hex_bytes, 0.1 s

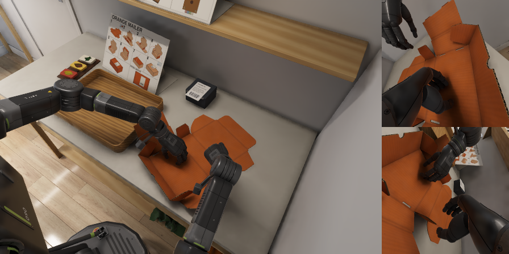R 112 777 446, 39 89 23, -51 0 86, 42, tips 15 18 124, 21 74 125, 4 75 125, -12 75 121, -28 77 109. L -71 875 519, -7 100 3, -90 -8 43, 36, tips 15 -21 125, 21 -73 125, 4 -72 125, -12 -73 122, -27 -75 109. Base. Camera 894, 1 78 62, 100 -1 0

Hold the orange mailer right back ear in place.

8167FB83C7F17F57FAA398008108008008008008007EC8008007EB8007FF7E3800800800800800800800821800800800800800800800800800800800800800800800800800800
